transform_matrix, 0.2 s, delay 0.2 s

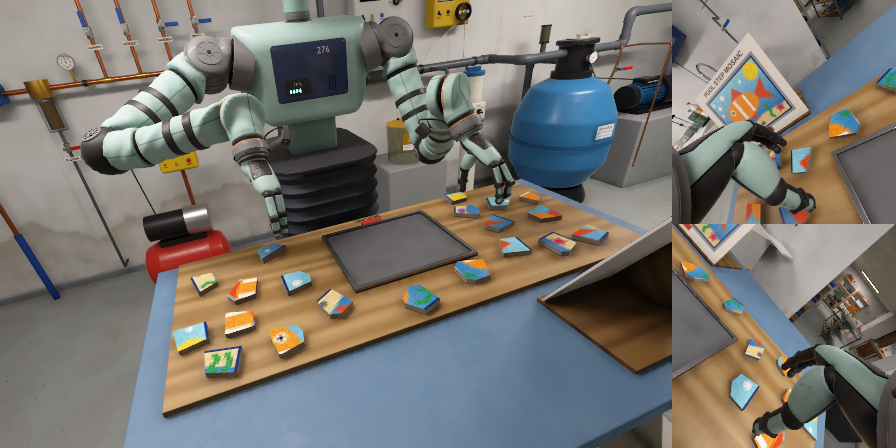R 420 -191 145, -1 -1 -100, 100 3 -1, 67, tips 13 0 105, 18 80 106, 3 79 105. L 483 208 130, -1 0 -100, -95 -33 1, 67, tips 13 0 105, 18 -80 106, 3 -78 105. Base. Camera 999 -242 434, -85 24 -48, 33 94 -10
right matrix: -0.033 0.999 -0.010 0.420 0.999 0.033 -0.006 -0.191 -0.006 -0.010 -1.000 0.145; gripper: 0.067; thumb: 0.013 0.000 0.105; index: 0.018 0.080 0.106; middle: 0.003 0.079 0.105
left matrix: 0.326 -0.945 -0.010 0.483 -0.945 -0.326 -0.004 0.208 0.000 0.011 -1.000 0.130; gripper: 0.067; thumb: 0.013 0.000 0.105; index: 0.018 -0.080 0.106; middle: 0.003 -0.078 0.105
base: 0.000 0.000 0.000

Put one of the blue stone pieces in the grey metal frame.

right matrix: -0.107 0.994 -0.002 0.442 0.994 0.107 0.000 -0.183 0.000 -0.002 -1.000 0.054; gripper: 0.065; thumb: 0.013 0.001 0.104; index: 0.018 0.078 0.105; middle: 0.003 0.077 0.105
left matrix: 0.861 -0.509 -0.003 0.528 -0.509 -0.861 -0.005 0.244 0.000 0.006 -1.000 0.054; gripper: 0.061; thumb: 0.013 -0.005 0.105; index: 0.018 -0.077 0.105; middle: 0.003 -0.077 0.105
